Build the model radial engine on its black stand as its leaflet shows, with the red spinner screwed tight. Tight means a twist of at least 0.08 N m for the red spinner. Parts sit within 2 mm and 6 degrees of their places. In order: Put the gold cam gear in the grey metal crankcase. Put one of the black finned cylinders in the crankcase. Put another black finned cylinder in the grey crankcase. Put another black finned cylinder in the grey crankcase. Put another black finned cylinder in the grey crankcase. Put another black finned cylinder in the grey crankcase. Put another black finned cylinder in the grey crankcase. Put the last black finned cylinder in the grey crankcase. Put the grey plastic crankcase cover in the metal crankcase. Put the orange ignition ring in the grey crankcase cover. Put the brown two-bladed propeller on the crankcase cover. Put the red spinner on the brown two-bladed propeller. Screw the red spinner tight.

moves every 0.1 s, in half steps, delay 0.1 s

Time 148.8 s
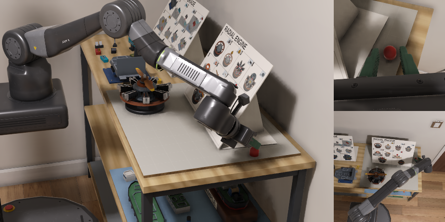C526 R567698596559564549564500423036e471609618

R510532512
R504524508
R499510504
R497502501
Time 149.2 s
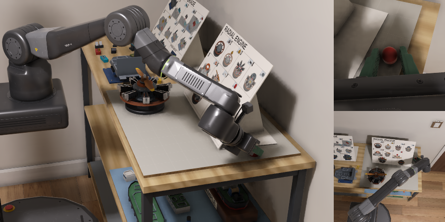C526 R569703597559564549564501423036e473614619

hold
R497498501500500500484
hold
hold
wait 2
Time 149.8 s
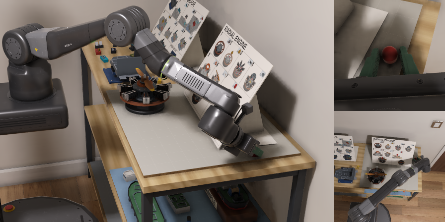C526 R569704597559564549564501423034e473614618

hold
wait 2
R497476501
R492456499497500501500
R470448494493502508500
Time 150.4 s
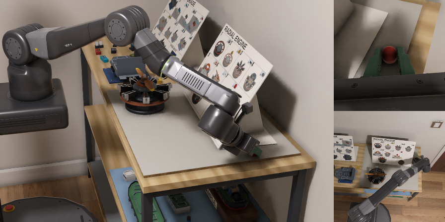C526 R569702597559564549564501423027e472613619

R449452488488504515500
R423464489482506521500
R400478500480508525500
R394478528486514521500
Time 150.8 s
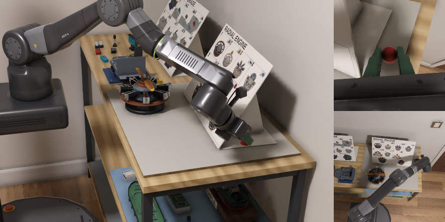C526 R556692595552576540561500420027e464592624

R399474557492516512500
R410474580497516503500
R419474594503518497500
R424474600505518493500
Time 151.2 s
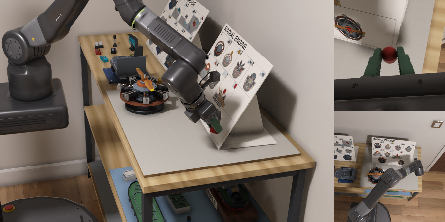C526 R535687608552580529550499413027e452571636

R426472601505518491500
R428472600505518491500
R426474599505518493500
R426474599505518491500
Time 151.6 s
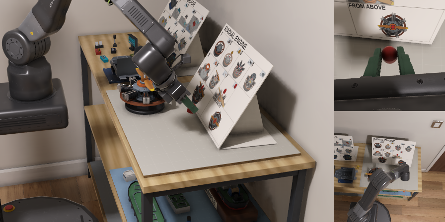C526 R521682627560576524538499408027e442560645

R428472600503518491500
R428472600503518491500
R428474600503518491500
R430474594503516491500
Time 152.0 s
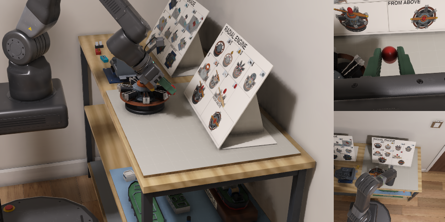C526 R505676649568571517524500403027e427549657

R433474591503514491500
R441478583503514492500
R448482575503512492500
R463492555503508492500
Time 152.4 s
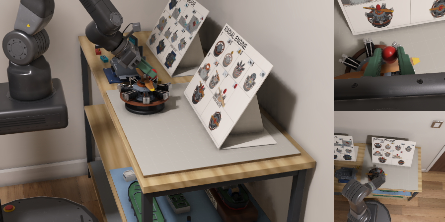C526 R490671669574567508511500401027e413543666

R478502531502504494500
R493506513501502498500
R499502504
hold
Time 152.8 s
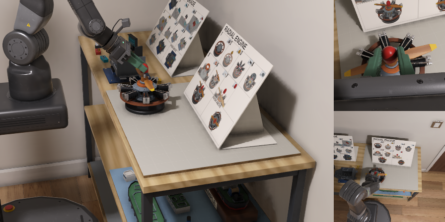C526 R484670677576565505507500400027e413543667

R500498500
hold
R501504498499500497500
R503510499
R503514499
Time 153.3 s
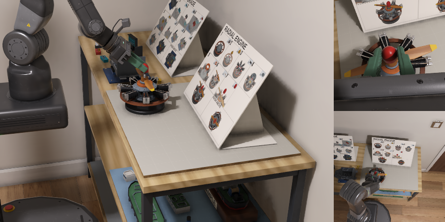C526 R484671677577564505507500400027e416544666

R501516498
R498514499
R499512502
R502510501
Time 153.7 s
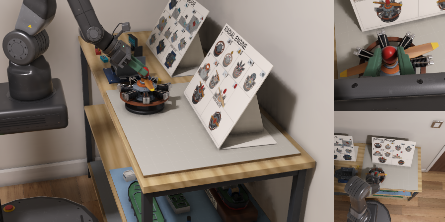C526 R485674677577564505507500400027e420545664

R500504500
hold
hold
R500500500500500500500
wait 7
R500500500500500500514
hold
hold
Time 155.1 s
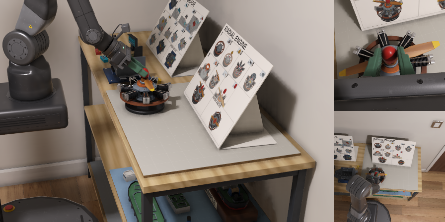C526 R485675677577563505507500400027e422546664

hold
hold
hold
hold
R499500504499492502500
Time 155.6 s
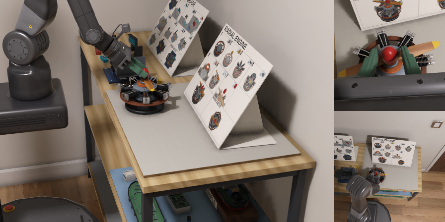C526 R485675677577563505507500400041e422546664

R501502504500480506500
R501502504499472508500
R501500503497466509500
R501500503497462509500
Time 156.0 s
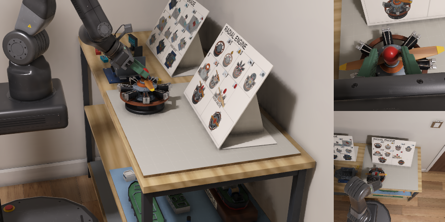C526 R485675678572567517523500403041e419545664

R499500504494458511500
R499500504493454513500
R499498502491450514500
R497500501489444513500
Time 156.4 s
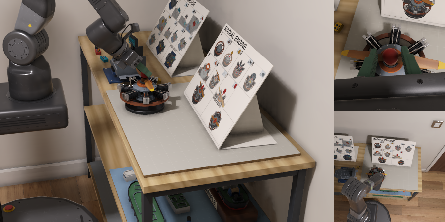C526 R485675678558573537554500416041e417544667

R495500502487442512500
R492502504487440512500
R492502504486440510500
R495502502485440507500
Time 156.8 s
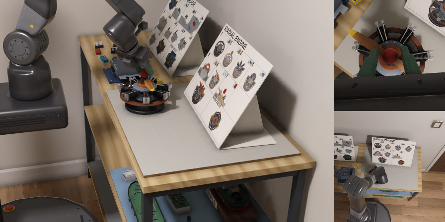C526 R484675679527582550588500453041e423546667

R494500504485440505500
R495500502484442503500
R496500501484442503500
R496500501483440500500
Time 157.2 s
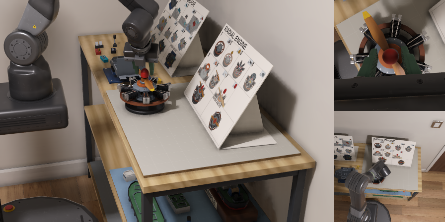C526 R483675679505588547600499491041e427548669

R494502500484440498500
R494502498484442496500
R495500496485442495500
R494500498486442493500
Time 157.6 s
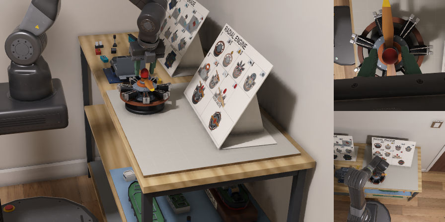C526 R483675678487593534593499537041e431549673

R497500497486440491500
R499502497486440491500
R499502497489442490500
R499500496490442488500
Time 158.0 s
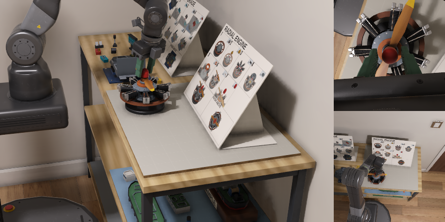C526 R482676678482597517567500574041e432550677

R498500495490442486500
R499502497493442485500
R501502498495440485500
R501502498497440484500
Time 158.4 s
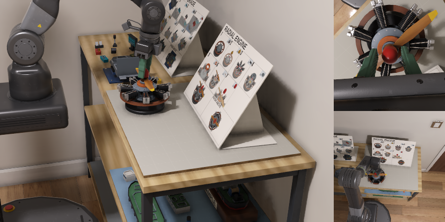C526 R483676677488599503527500596041e429549680

R501500498499446485500
R500500500500452487500
R500500500500464489500
R502500501501476492500
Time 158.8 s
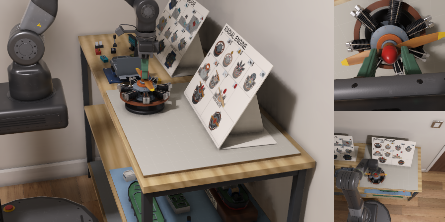C526 R483677677499600500485500599041e425547681

R500500500501488496500
hold
R498500499500500500500
hold
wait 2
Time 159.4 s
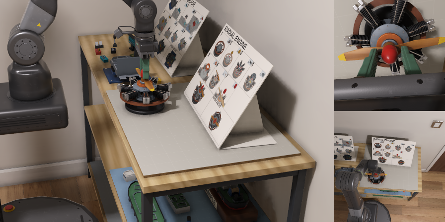C526 R483677677500600500479500598041e424547681

hold
R498500499
hold
hold
R500500500
R502500501500500500480
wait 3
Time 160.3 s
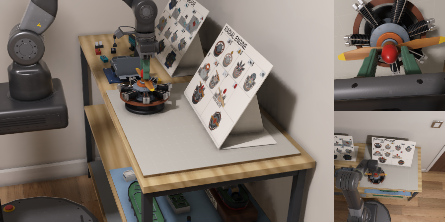C526 R484677677500600500480500598041e425547681

R498498499
hold
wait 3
R498498499500526500500
R498498499500556500500
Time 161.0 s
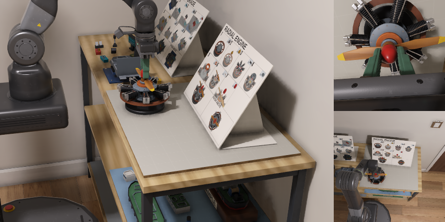C526 R484677677500600500480500598027e425547681

R498498499500578500500
R498498499500594500500
R498498499500602500500
R498498499500604500500
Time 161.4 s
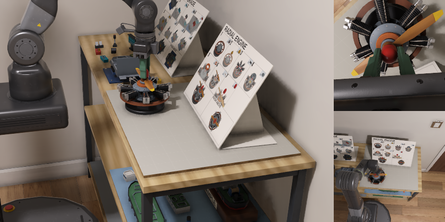C526 R484677677500600500535500594027e425547681

R498498499500602500500
R498498499500602500500
R500498500500604500500
R500498500500604500500
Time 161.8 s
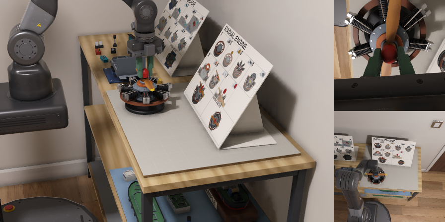C526 R484677677500600500591500541027e425547681

R500498500500602500500
R500498500500602500500
R500498500500604500500
R500498500500600500500
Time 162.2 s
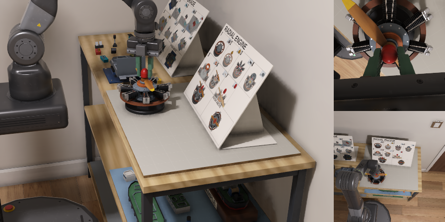C526 R483677677500600500593500464027e425547681

R500498500501584498500
R500498500501566498511
R500498500500538500500
hold
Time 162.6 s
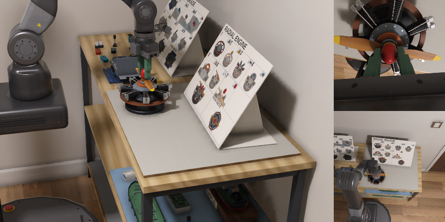C526 R483677677500600500549500413029e425547681

R500498500
R498498499500494500500
R498500499500472500500
R498500499500442500500
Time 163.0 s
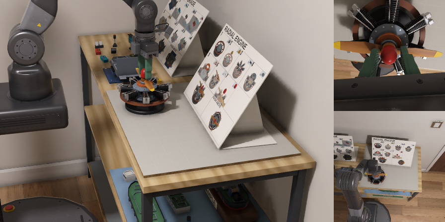C526 R484677677500600500551500414038e425547681

R498500499500416500500
R497498501500398500500
R497498501500390500500
R500500500500388500500
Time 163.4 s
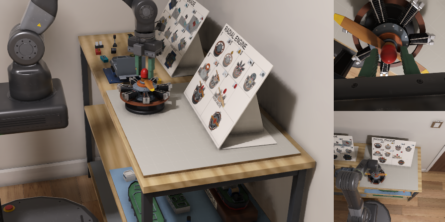C526 R484677677500600500590500455038e425547681

R500500500500388500500
R498498499500388500500
R498498499500388500500
R498500499500388500500
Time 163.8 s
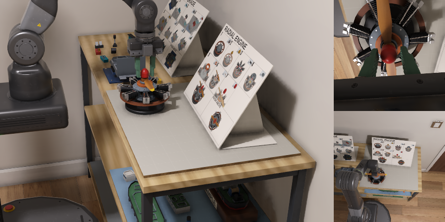C526 R484677677500600500587500549038e425547681

R498500499500388500500
R498498499500390500500
R500498500500390500500
R499500502500388500500
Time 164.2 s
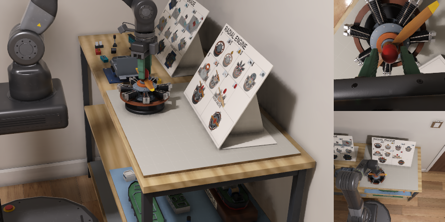C526 R484677677500600500531500595038e425547681

R497500501498388499500
R498498499498388499500
R498498499500388500500
R498500499500388500500
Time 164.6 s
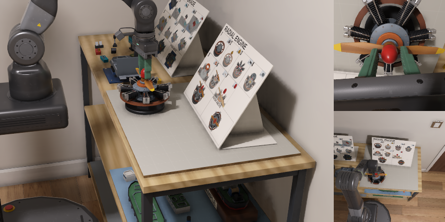C526 R484677677500600500448501585038e424547681

R498500499500388500500
R500498500500388500500
R500498500498390499500
R498500499498390499500
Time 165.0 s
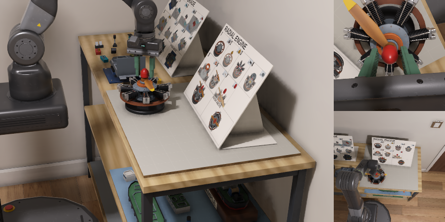C526 R484677677500600500401500516038e425547681

R497500501500388500500
R498498499500388500500
R498498499500388500500
R498500499500392500500
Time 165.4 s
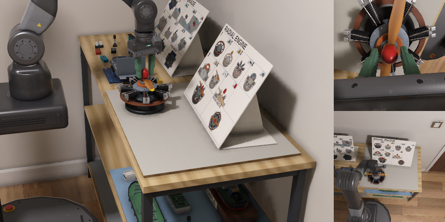C526 R484677677500600500423500436038e425547681

R500500500500408500500
R500498500500428500500
R497498501500460500500
hold
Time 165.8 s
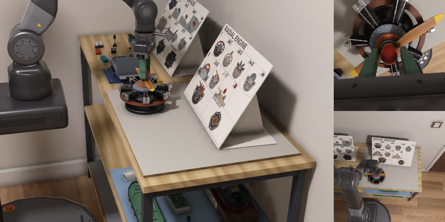C526 R484677677500600500486500401038e425547681

hold
hold
R498500499500500500482
hold
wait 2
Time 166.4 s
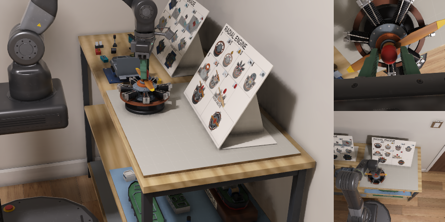C526 R483677677500600500488500401038e425547681

hold
hold
R500498500500516500500
R500498500500542500500
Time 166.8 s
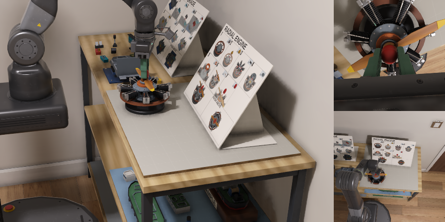C526 R483677677500600500486500401027e425547681

R500498500501570498500
R500498500501596498500
R500498500500608500500
R500498500500610500500
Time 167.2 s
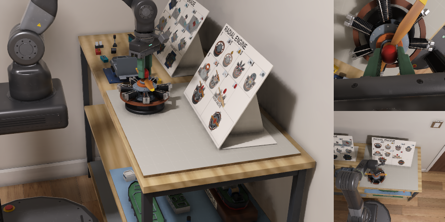C526 R483677677500600500425500434027e425547681

R500498500501612498500
R500498500501612498500
R500498500500612500500
R500498500500612500500
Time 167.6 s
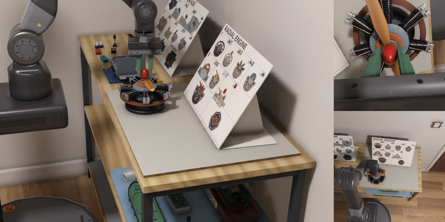C526 R483677677500600500400500502027e425547681

R500498500501612498500
R500498500501612498500
R500498500500612500500
R500498500500610500500
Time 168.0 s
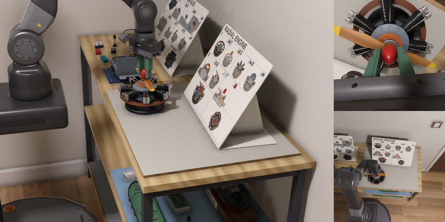C526 R483677677500600500437500577027e425547681

R500498500501610498500
R500498500501612498500
R501498498500612500500
R501498498500612500500
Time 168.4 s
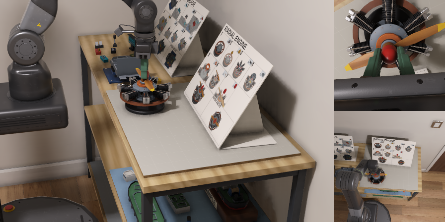C526 R483677677500600500527500596027e425547681

R501498498501612498500
R501498498501612498500
R501498498500612500500
R501498498500612500500
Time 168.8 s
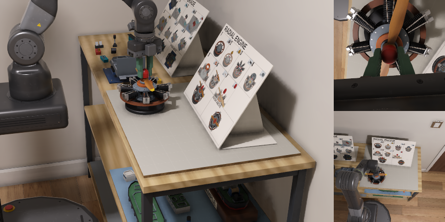C526 R483677677500600500586500552027e425547681

R501498498498612499500
R501498498498612499500
R501498498501610498500
R501498498501610498500
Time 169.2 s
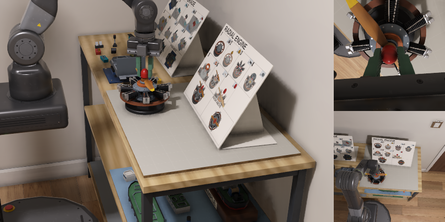C526 R483677677500600500591500459027e425547681

R501498498500602500500
R501498498500584500500
R499498497498556499511
R499498497498524499500
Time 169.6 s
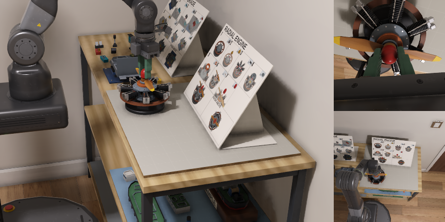C526 R483677677500600500550500413027e425547681

hold
hold
R498498499500500500500
hold
hold
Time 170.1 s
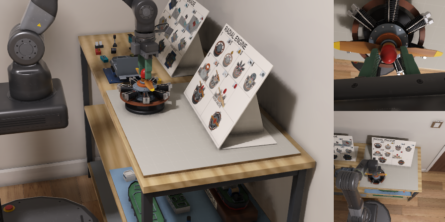C526 R484677677500600500547500412038e425547681

R497500501
hold
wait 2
R498500499500472500500
R497500501500440500500
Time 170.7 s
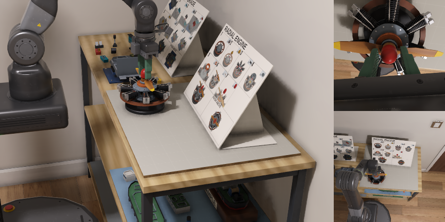C526 R484677677500600500548500412038e425547681

R499498502500414500500
R499498502500396500500
R498498499500390500500
R498500499500388500500
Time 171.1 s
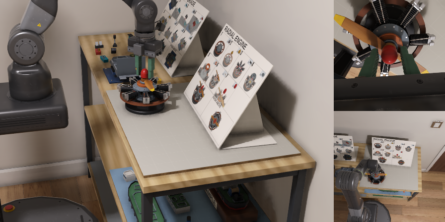C526 R484677677500600500590500456038e425547681

R498500499500388500500
R498500499500388500500
R498498499500388500500
R500498500500388500500
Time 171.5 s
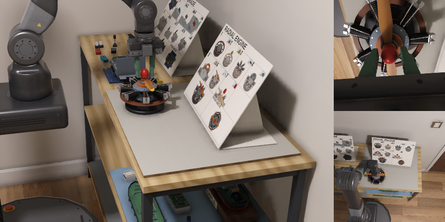C526 R483677677500600500592500539038e425547681

R500498500500388500500
R498500499500390500500
R497500501500390500500
R497498501498388499500
